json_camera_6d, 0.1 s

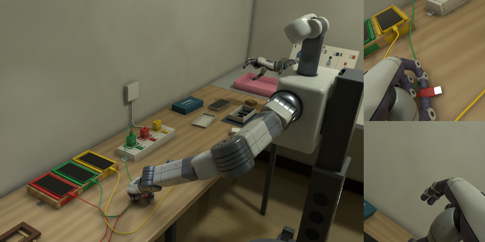R 372 -267 2124, -69 48 54, -61 -79 -8, 69, tips 15 5 124, 23 88 126, 6 89 125, -10 40 66, -22 40 59. L -133 289 1446, 14 76 64, 72 36 -59, 3, tips 19 -34 105, 24 -59 108, 6 -43 69, -10 -40 61, -21 -39 55. Base. Camera 894, 5 -90 -44
{"right": {"position": [0.372, -0.267, 2.124], "rotation": [-0.384, 0.385, -0.840, -0.612, -0.786, -0.081], "gripper": 0.069, "thumb": [0.015, 0.005, 0.124], "index": [0.023, 0.088, 0.126], "middle": [0.006, 0.089, 0.125], "ring": [-0.010, 0.040, 0.066], "little": [-0.022, 0.040, 0.059]}, "left": {"position": [-0.133, 0.289, 1.446], "rotation": [0.679, -0.543, 0.494, 0.721, 0.363, -0.590], "gripper": 0.003, "thumb": [0.019, -0.034, 0.105], "index": [0.024, -0.059, 0.108], "middle": [0.006, -0.043, 0.069], "ring": [-0.010, -0.040, 0.061], "little": [-0.021, -0.039, 0.055]}, "base": [0.000, 0.000, 0.000]}

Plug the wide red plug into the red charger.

{"right": {"position": [0.371, -0.267, 2.124], "rotation": [-0.384, 0.385, -0.839, -0.614, -0.785, -0.080], "gripper": 0.068, "thumb": [0.014, 0.005, 0.124], "index": [0.023, 0.088, 0.126], "middle": [0.006, 0.089, 0.125], "ring": [-0.010, 0.040, 0.066], "little": [-0.021, 0.040, 0.060]}, "left": {"position": [-0.133, 0.293, 1.449], "rotation": [0.680, -0.545, 0.491, 0.719, 0.364, -0.592], "gripper": 0.000, "thumb": [0.019, -0.045, 0.100], "index": [0.021, -0.046, 0.101], "middle": [0.006, -0.043, 0.067], "ring": [-0.010, -0.040, 0.059], "little": [-0.021, -0.039, 0.054]}, "base": [0.000, 0.000, 0.000]}
